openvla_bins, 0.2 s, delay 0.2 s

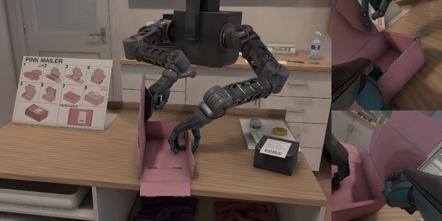R -30 7 1281, -12 97 22, -67 8 -74, 0, tips 33 78 95, 31 107 122, 5 40 64, -10 38 58. L 71 135 1181, 0 94 34, 97 9 -24, 41, tips 15 -19 124, 21 -73 125, 4 -76 125, -13 -75 122. Base. Camera 547, 0 -94 -34

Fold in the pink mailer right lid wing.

124 128 128 128 128 128 0 128 128 128 128 128 128 128 128 128 128 128 128 128 128 128 128 128 128 107 128 128 128 128 127 128 129 129 129 128 128 128 128 128 128
